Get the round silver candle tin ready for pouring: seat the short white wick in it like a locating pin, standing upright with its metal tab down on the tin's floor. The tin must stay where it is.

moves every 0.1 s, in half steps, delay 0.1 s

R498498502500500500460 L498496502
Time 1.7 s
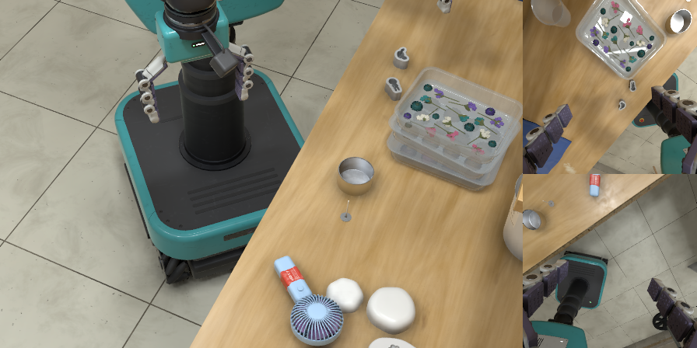C551 R478684433500600500406500465116e447571519 L588685495500600500406500465116e535566564

R508502503500498500460
R525510502498496498460
R551524501493492497460
R579538499491488495460
R601552499489484494460
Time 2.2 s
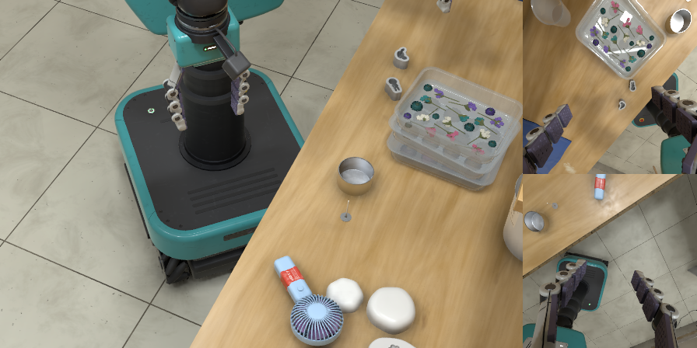C551 R486688433501600497408500461059e450572517 L588684495500600500406500465116e535566564

R615560499487480492465
R619566501486480490500
R621570500486480490500
R619572501486480490500
R617576501486478490500 L498498500
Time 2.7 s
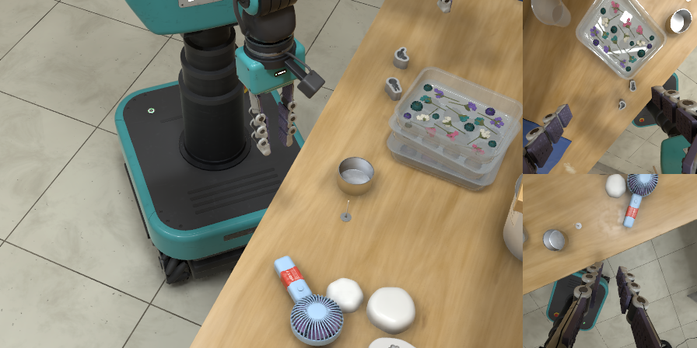C551 R508701433507599490414501450024e459578512 L588684495500600500406500465116e535566564

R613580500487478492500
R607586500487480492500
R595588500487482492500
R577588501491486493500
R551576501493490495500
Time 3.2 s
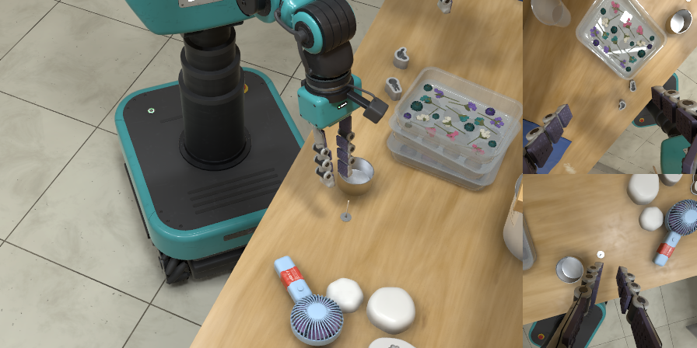C551 R532720433514597482422500437024e473592505 L588685495500600500406500465116e535566564

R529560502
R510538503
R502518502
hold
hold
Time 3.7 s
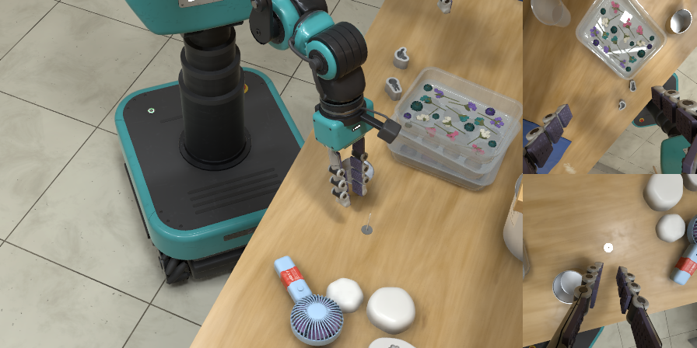C551 R537731433517597480424499435024e480601501 L588685495500600500406500465116e535566564

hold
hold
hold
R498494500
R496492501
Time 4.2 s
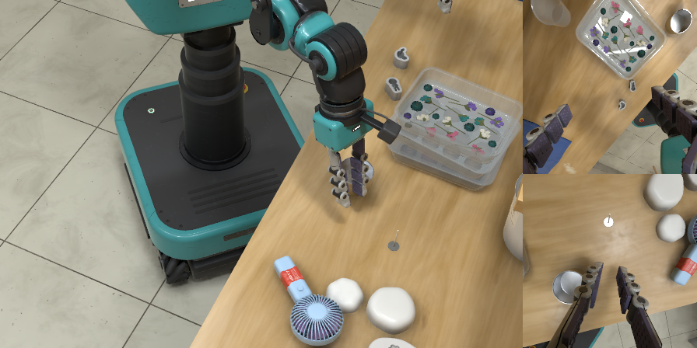C551 R537731433517597480424500435024e480601501 L588685495500600500406500465116e535566564

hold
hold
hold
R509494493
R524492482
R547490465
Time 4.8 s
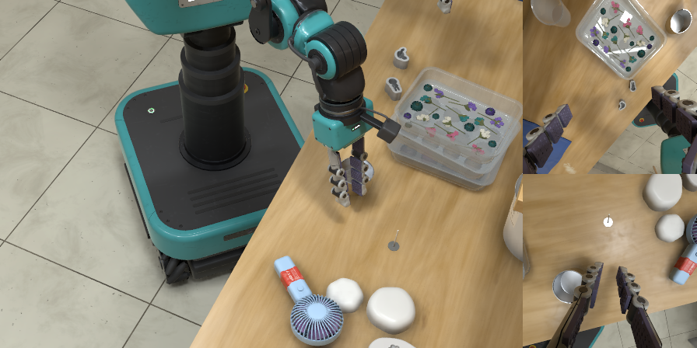C551 R537730432517597480424500435024e480601501 L588685495500600500406500465116e535566564

R565490450
R574496443
R571502445
R554506456
R538504470
